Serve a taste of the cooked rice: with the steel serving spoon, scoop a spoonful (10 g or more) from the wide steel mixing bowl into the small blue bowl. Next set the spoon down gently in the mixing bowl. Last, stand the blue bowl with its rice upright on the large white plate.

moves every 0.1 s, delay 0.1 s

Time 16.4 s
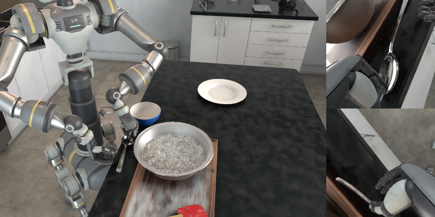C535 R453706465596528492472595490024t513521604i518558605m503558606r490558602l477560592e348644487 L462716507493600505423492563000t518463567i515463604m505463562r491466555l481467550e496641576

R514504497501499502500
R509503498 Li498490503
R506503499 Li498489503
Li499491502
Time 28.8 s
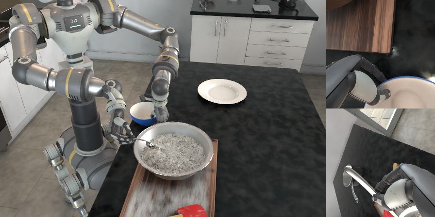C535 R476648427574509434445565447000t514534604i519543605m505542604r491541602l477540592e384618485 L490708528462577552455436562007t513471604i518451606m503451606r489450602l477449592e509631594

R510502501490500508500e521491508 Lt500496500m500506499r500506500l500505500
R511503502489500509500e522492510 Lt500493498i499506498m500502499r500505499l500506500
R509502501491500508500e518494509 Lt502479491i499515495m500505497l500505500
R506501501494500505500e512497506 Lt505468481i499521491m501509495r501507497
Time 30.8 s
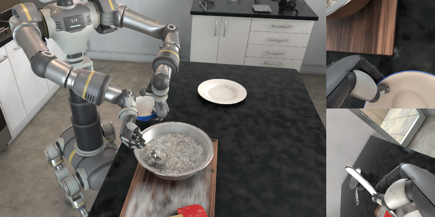C535 R483655430573507432437545437000t514534603i519543605m505542604r491540601l477540592e396617491 L490700528463577552455436562000t515466603i518454606m502457604r490459601l476459592e510628594

R506516507502500498500t504532481m500489494r500495497e510505507 L507476495499493500500
R505516507502500498500 L510479493499489500500
R505517507503500498500m500491495 L511482491499485500500
R505516506504500497500m502496498 L512483489498483501500
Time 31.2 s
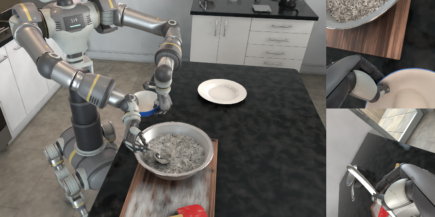C535 R486663433573507432438548438000t515534603i519544605m502541604r490539600l477540592e400621495 L494690524456578544445438556000t515466603i518454606m502457604r490459601l476459592e511623596

R506515507506500496500 L513484489498483501500t500469481
R506515509507500495500t502531481i497480490m501493496 L513484490498483500500
R507513509507500494500m501491494 L513484490498483500500
R507512509508500493500 L513484490497483500500
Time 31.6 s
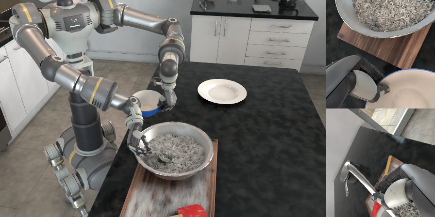C535 R489669436574508433442558443000t515535603i518544606m502542604r490540601l477540592e402624496 L499683519446580528433440543000t515466603i518454606m502457604r490459601l476459592e511620596

R508511510509500493500i497479489m502493496r501496498 L513486490497483500500
R508509510510500492500m502495498 L514488489498483501500
R507506509511500491500i497480489m502493496 L514490488498484501500t499469481r500501500
R504505505512500491500t502530481m501490494 L514493488498485500500
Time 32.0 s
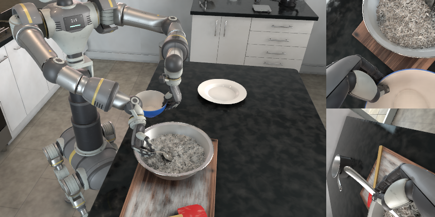C535 R492673440575509434449572452000t514535603i519544606m503543605r489542602l477540592e402626497 L505678514441580511424441527000t515466603i518454606m502457604r490459601l476459592e511619595

R501503502512500490500 L510496491498489500500
R499501500512500489500i497483491r502492496 L507497494498493500500
R498500498513500489500 L503498497499496501500
R497499496513500490500t504532481i497485492m502491495
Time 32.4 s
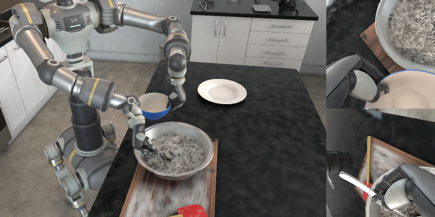C535 R491674440576509436461586466000t513533604i518542605m502544605r490545603l477540592e397627494 L508677510441581502421442519000t514466603i518454606m502456604r490459601l476459592e511619594

R497500495513500490500
R496500494513500489500i498486493m501489494r501489494
R495500493513500489500i497488494m500486492
R494501494513500489500
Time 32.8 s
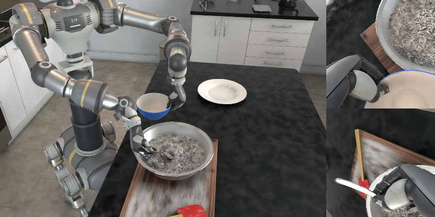C535 R490674437578510438474595483000t511533604i518541604m503544605r489548603l477540592e392627491 L508677510441581502421442519000t514466603i518454606m502456604r490459601l476459592e511619594

R495501494513500489500i498487493m501488493 Lt499469481
R495500495513500489500i497490495
R496498495513500490500
R496497496513500490500t506532481i497488494
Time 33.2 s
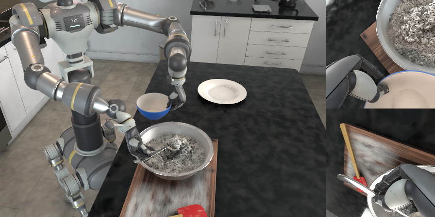C535 R488674435579509439489599501000t512533604i519542605m503544605r489545602l477540592e387628488 L508677510441581502421442519000t513466603i518454606m502456604r490459602l476459592e511619594

R496497496512500490500i497486493
R496497496511500490500
R497498497509500493500i498484492r502491495
R499498498506500495500
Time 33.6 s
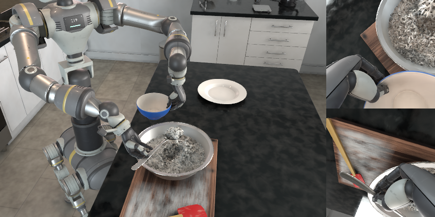C535 R487673434580508441502599517000t513534604i518542605m503543605r489544602l477540592e383630487 L508677510441581502421442519000t513466603i518454606m502456604r490459602l476459592e511619594

hold
Ri498483491r501493496 Lt498469481i498525486m502509496
hold
hold
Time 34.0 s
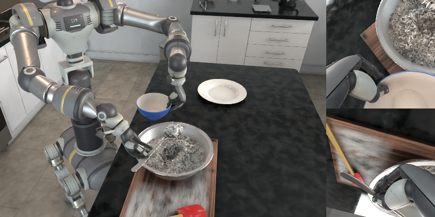C535 R487673433580508441504598519000t513534604i518542605m503543605r490544601l477540592e383630487 L508677510441581502421442519000t513466603i517454606m502456604r490458602l476459592e511619594

Ri498485492
hold
L500500501
Ri499483491m501488493r501493497
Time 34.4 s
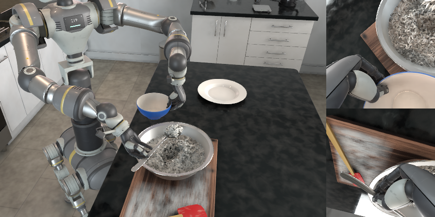C535 R487673433580508441504598519000t512534603i517542605m503543605r490544601l477540592e383630487 L508677511441581502421442519000t513466603i517454606m502456604r490458602l476459592e511619594

hold
hold
Rt506532481m501489494 L500499500
hold
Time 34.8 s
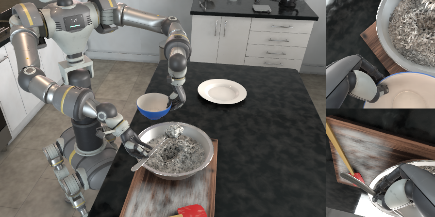C535 R487673433580508441504598519000t512534604i517542605m504543605r491544602l477540592e383630487 L508677511441581502421442519000t513466603i517454606m502456604r490458602l476459592e511619594

Ri499484492m501487493
Rm498484489r500493496
hold
Rt507532481m501489494
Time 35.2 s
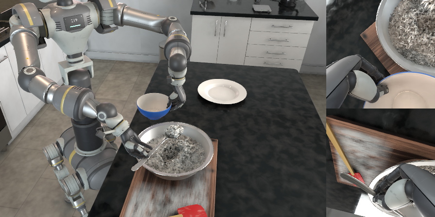C535 R487673433580508441504598519000t512533604i517542605m503543604r490544601l477540592e383630487 L508677511441581502421442519000t513466603i517454606m502456604r490458602l476459592e511619594

hold
hold
hold
hold
